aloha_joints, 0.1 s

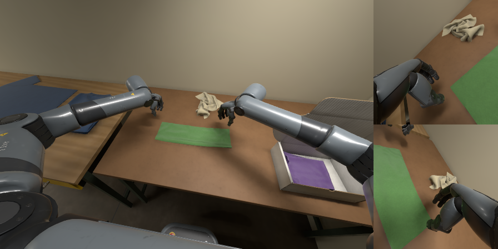R joints 58 52 -65 95 63 -56 25, 639 -118 105, -12 -6 -99, 83 54 -13, 45, tips 17 16 123, 26 78 125, 6 78 125, -15 78 121. L joints 51 63 -61 94 59 -55 39, 656 261 100, -12 2 -99, -98 15 13, 40, tips 17 -19 123, 26 -75 125, 6 -75 125, -15 -75 121. Torso joints 713. Base. Head 9 49. Camera 127 12 625, 65 10 -75, 15 -99 0
[0.887, 1.101, -1.066, 1.640, 1.024, -0.952, 0.673, 0.41, 0.017, -0.019, 0.123, 0.026, -0.075, 0.125, 0.006, -0.075, 0.125, -0.015, -0.075, 0.121, 1.004, 0.902, -1.132, 1.658, 1.100, -0.975, 0.430, 0.47, 0.017, 0.016, 0.123, 0.026, 0.078, 0.125, 0.006, 0.078, 0.125, -0.015, 0.078, 0.121, 0.713, 0.000, 0.000, 0.000, 0.151, 0.852]

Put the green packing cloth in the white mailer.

[0.864, 1.129, -1.055, 1.664, 1.010, -0.918, 0.671, 0.42, 0.017, -0.018, 0.123, 0.026, -0.075, 0.125, 0.006, -0.075, 0.124, -0.015, -0.075, 0.121, 1.011, 0.873, -1.136, 1.647, 1.164, -0.939, 0.265, 0.48, 0.017, 0.015, 0.123, 0.026, 0.077, 0.125, 0.006, 0.078, 0.125, -0.016, 0.079, 0.121, 0.713, 0.000, 0.000, 0.000, 0.151, 0.852]
